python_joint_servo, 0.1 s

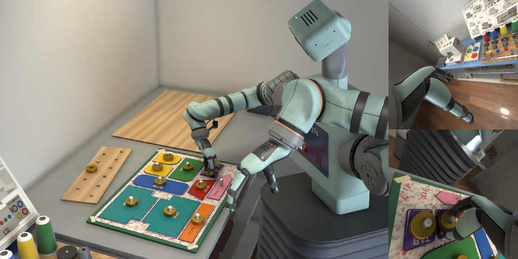R joints -24 61 17 117 130 -99 -57, 236 -389 25, 0 0 -100, -5 100 0, 35, tips 13 15 104, 21 63 105, 6 61 105. L joints 3 125 36 121 128 -87 86, 410 291 393, -1 0 -100, -98 -18 0, 81, tips 13 10 103, 18 -89 104, 3 -90 105. Torso joints 223. Base. Camera 744 933 885, -29 -85 -44, -95 32 0
right.servo_j([-0.420, 1.067, 0.293, 2.044, 2.270, -1.732, -0.997])
right.gripper.move(0.035)
right.move_thumb(0.013, 0.015, 0.104)
right.move_index(0.021, 0.063, 0.105)
right.move_middle(0.006, 0.061, 0.105)
left.servo_j([0.051, 2.176, 0.632, 2.118, 2.228, -1.525, 1.504])
left.gripper.move(0.081)
left.move_thumb(0.013, 0.010, 0.103)
left.move_index(0.018, -0.089, 0.104)
left.move_middle(0.003, -0.090, 0.105)
torso.move(0.223)
base.move(0.000, 0.000, 0.000)

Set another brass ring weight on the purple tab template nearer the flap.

right.servo_j([-0.417, 1.064, 0.290, 2.042, 2.265, -1.731, -0.998])
right.gripper.move(0.038)
right.move_thumb(0.013, 0.012, 0.105)
right.move_index(0.021, 0.065, 0.105)
right.move_middle(0.006, 0.064, 0.105)
